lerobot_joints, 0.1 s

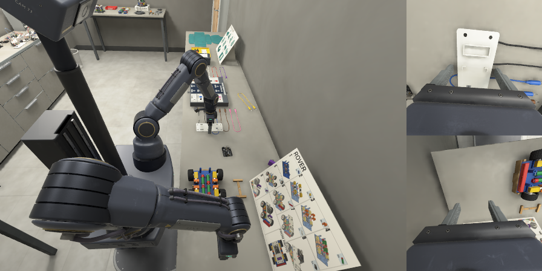R joints -19 8 -24 118 -20 55 8, 359 -270 192, 0 0 -100, 2 100 0, 66. L joints 13 41 -38 100 16 33 -52, 383 470 15, 0 0 -100, 0 100 0, 98. Torso joints 524. Base. Camera 263 -437 853, 7 70 -71, 100 -5 4
{"right_j1.pos": -19.0, "right_j2.pos": 7.9, "right_j3.pos": -24.2, "right_j4.pos": 117.9, "right_j5.pos": -20.5, "right_j6.pos": 55.0, "right_j7.pos": 7.9, "right_grip.pos": 60, "left_j1.pos": 12.8, "left_j2.pos": 40.6, "left_j3.pos": -37.5, "left_j4.pos": 99.6, "left_j5.pos": 15.5, "left_j6.pos": 33.3, "left_j7.pos": -52.5, "left_grip.pos": 89, "t1.pos": 524.0, "forward.pos": 0.0, "left.pos": 0.0, "turn_left.pos": 0.0}

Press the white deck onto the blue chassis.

{"right_j1.pos": -19.0, "right_j2.pos": 7.9, "right_j3.pos": -24.2, "right_j4.pos": 117.8, "right_j5.pos": -20.5, "right_j6.pos": 55.0, "right_j7.pos": 7.9, "right_grip.pos": 60, "left_j1.pos": 12.6, "left_j2.pos": 40.7, "left_j3.pos": -37.6, "left_j4.pos": 99.5, "left_j5.pos": 15.5, "left_j6.pos": 33.4, "left_j7.pos": -52.3, "left_grip.pos": 52, "t1.pos": 523.9, "forward.pos": 0.1, "left.pos": 0.0, "turn_left.pos": 0.0}
